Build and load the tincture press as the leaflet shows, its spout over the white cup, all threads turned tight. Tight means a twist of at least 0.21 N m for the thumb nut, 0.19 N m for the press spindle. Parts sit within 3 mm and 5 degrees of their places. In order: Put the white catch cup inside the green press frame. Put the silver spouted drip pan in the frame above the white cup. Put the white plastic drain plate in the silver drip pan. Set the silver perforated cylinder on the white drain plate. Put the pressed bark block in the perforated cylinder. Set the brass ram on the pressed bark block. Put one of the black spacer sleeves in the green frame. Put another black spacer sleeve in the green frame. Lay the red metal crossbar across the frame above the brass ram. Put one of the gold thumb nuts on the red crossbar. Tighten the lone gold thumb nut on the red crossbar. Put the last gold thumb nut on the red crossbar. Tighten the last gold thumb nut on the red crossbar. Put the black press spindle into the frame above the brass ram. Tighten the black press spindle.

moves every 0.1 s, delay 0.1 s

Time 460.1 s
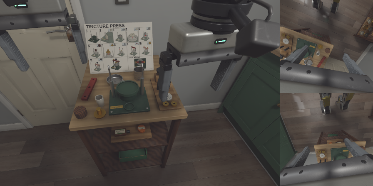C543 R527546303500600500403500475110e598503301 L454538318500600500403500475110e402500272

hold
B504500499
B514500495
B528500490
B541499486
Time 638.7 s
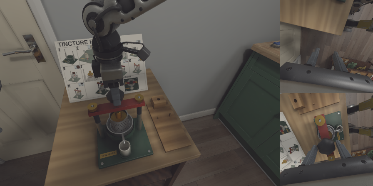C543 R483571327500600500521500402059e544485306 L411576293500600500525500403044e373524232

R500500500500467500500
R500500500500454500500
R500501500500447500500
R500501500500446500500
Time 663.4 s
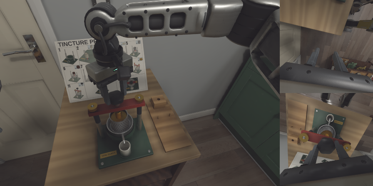C543 R483573327500600500426500432051e554515320 L411576293500600500525500403044e373524232

hold
R500500500500500500496
hold
R500500500500500500505
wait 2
R500500500500508500500
R500500500500518500500
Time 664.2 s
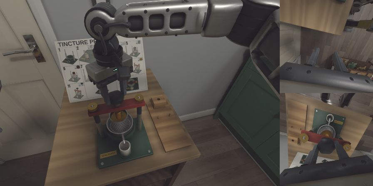C543 R482573327500600500426500433050e554515320 L411576293500600500525500403044e373524232

R500500500500532500500
R500500500500546500500
R500500500500552500500e499491498
R500500500500553500500
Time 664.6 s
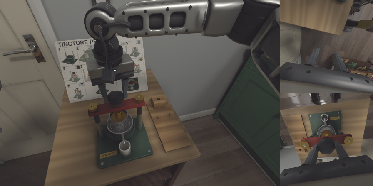C543 R482573327500600500404500473050e554514320 L411576293500600500525500403044e373524232

R501500500500553500500
R501500500500553500500
R501500500500553500500
R501500500500554500500e498491497
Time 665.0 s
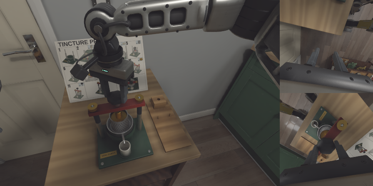C543 R483573327500600500413500550050e554510319 L411576293500600500525500403044e373524232

R501500500500554500500
R501500500500553500500
R501500500500553500500
R501500500500553500500e497489497
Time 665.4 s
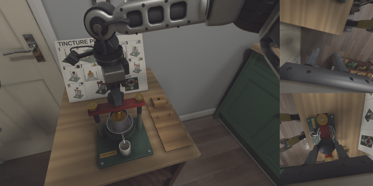C543 R482573327500600500476500597050e553507318 L411575293500600500525500403044e373524232

R501500500500553500500
R501500500500554500500
R500500500500554499500
R500500500500553499500
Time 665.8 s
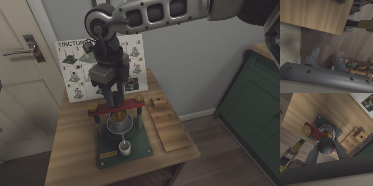C543 R483574327499600500553500585050e553503317 L411576293500600500525500403044e373524232

R500500500500553500500e496489495
R500500500500553500500
R500500501500553500500
R501500501500551500500
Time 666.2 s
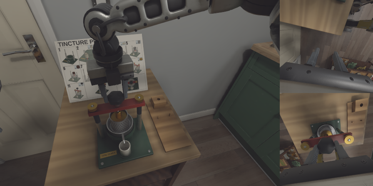C543 R482574327500600500598500521050e551499315 L411576293500600500525500403044e373524232

R501500501500539500500e496489494
R501500500500526500500
R501500500500520500500
R501500500500519499500
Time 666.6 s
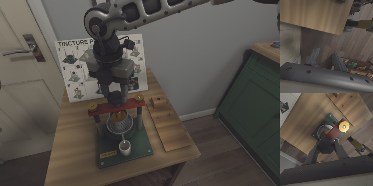C543 R483573327500600500593500463050e549495313 L411576293500600500525500403044e373524232

R501500500500520499500
R501500500500520500500
R501500500500520500505
R500500500500519500505
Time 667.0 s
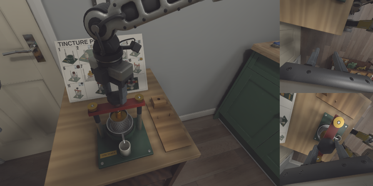C543 R483573327500600500580500439051e549493312 L411576293500600500525500403044e373524232

R500500500500512500500
R500500500500504500505
R500500500500501500500
hold
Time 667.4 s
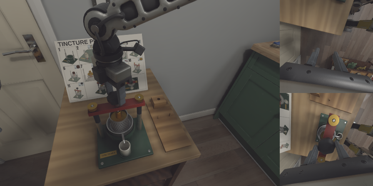C543 R482573327500600500568500427051e548492312 L411576293500600500525500403044e373524232

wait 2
R500500500500509500500
R500500500500515500500
R500500500500514500500
R500500500500510500500
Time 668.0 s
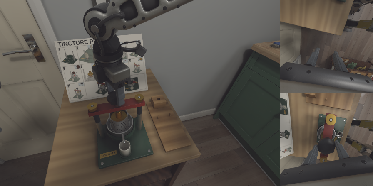C543 R483574327500600500558500418051e547491311 L411576293500600500525500403044e373524232

hold
R500500500500501500505
hold
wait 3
R500500500500508500500
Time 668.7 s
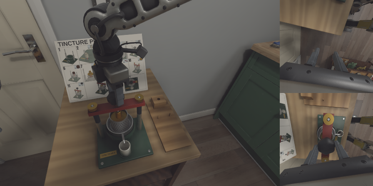C543 R483574327500600500552500415050e547490311 L411576293500600500525500403044e373524232

R500500500500514500500
R500500500500511500500
hold
hold
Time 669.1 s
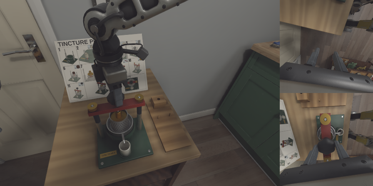C543 R483574327500600500541500409051e547490310 L411576293500600500525500403044e373524232

R500500500500502500511
hold
hold
hold
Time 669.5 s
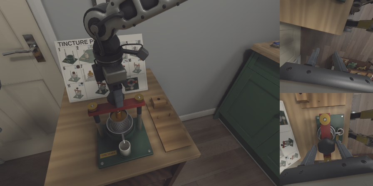C543 R483574327500600500540500408062e546490310 L411576293500600500525500403044e373524232

hold
hold
R500490500
R502480500500500500506
R511475501
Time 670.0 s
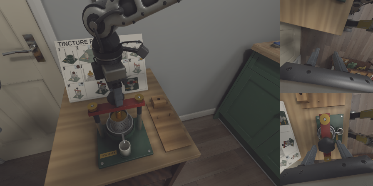C543 R483571327500600500540500408062e547489310 L411576293500600500525500403044e373524232

R522477501500500500507
R536488502
R548500503500500500504
R552508503
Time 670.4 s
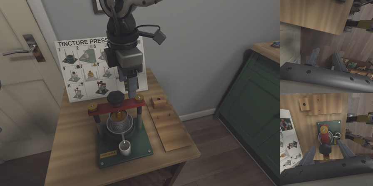C543 R492563328500600500540501408070e557485307 L411576293500600500525500403044e373524232

R552510503500500499504e547509496
R551510503e552521498
R551510504499500500503e555531496
R552510504e553534491
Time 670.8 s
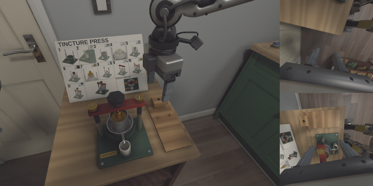C543 R517568329500600500540500408081e579489305 L411576293500600500525500403044e373524232

R552510503500500499504e549533486
R551510503e546534482
R551510504500500500504
R549510504
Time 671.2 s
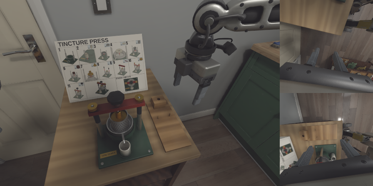C543 R537571330500600500540500408085e601504299 L411576293500600500525500403044e373524232

R544509503e529527476
R533506502
R523504501
R511502501
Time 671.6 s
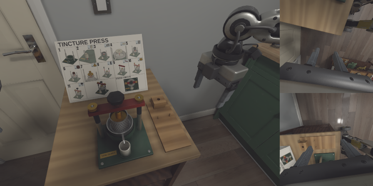C543 R557576331499600500540500408089e614516288 L411576293500600500525500403044e373524232

hold
hold
hold
hold
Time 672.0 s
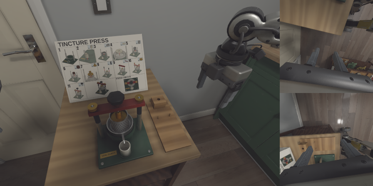C543 R559576331500600500540500408089e616517287 L411576293500600500525500403044e373524232

hold
hold
hold
hold
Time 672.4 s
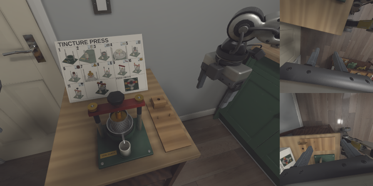C543 R559576331500600500540500408089e616517287 L411576293500600500525500403044e373524232

hold
hold
hold
hold
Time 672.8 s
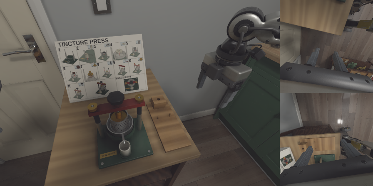C543 R559576331500600500540500408089e616517287 L411576293500600500525500403044e373524232

done
